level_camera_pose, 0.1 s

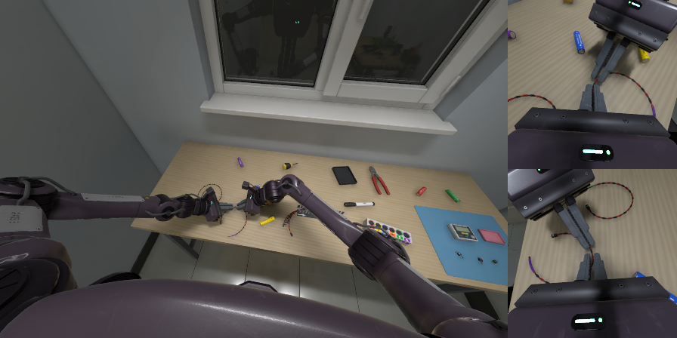R -64 694 352, -66 74 9, 14 0 99, 6. L -106 693 348, 70 64 31, 40 0 -92, 2. Camera 710, 0 77 63, 100 0 0
R484674338434574509514500599006 L474673337570564531540500408002

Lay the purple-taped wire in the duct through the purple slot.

R484674338434574509514500599008 L474673337570564531540500408004
